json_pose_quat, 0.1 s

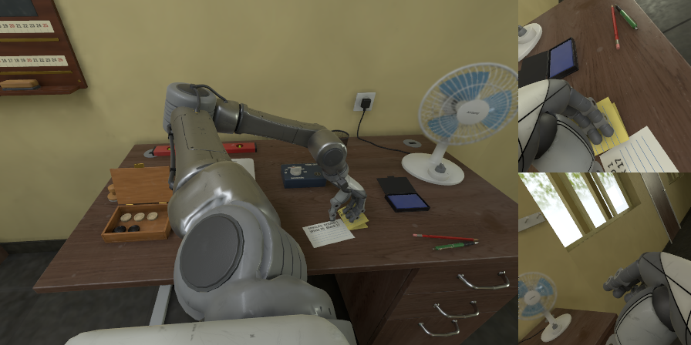R 618 10 1074, -19 90 -38, 95 26 14, 104, tips 9 -10 133, 25 112 135, 7 113 135, -11 113 131. L 336 580 762, -16 -10 -98, -97 -19 18, 42, tips 14 -22 134, 25 -80 136, 6 -80 135, -11 -80 131. Camera 60 90 1281, 6 81 -58, 100 -7 0
{"right": {"position": [0.618, 0.010, 1.074], "rotation": [0.405, -0.472, -0.684, -0.381], "gripper": 0.104, "thumb": [0.009, -0.010, 0.133], "index": [0.025, 0.112, 0.135], "middle": [0.007, 0.113, 0.135], "ring": [-0.011, 0.113, 0.131]}, "left": {"position": [0.336, 0.580, 0.762], "rotation": [0.090, 0.770, -0.631, -0.030], "gripper": 0.042, "thumb": [0.014, -0.022, 0.134], "index": [0.025, -0.080, 0.136], "middle": [0.006, -0.080, 0.135], "ring": [-0.011, -0.080, 0.131]}}

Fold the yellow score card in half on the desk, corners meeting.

{"right": {"rotation": [0.405, -0.471, -0.684, -0.382]}, "left": {"position": [0.336, 0.580, 0.759], "gripper": 0.041, "middle": [0.006, -0.079, 0.136]}}
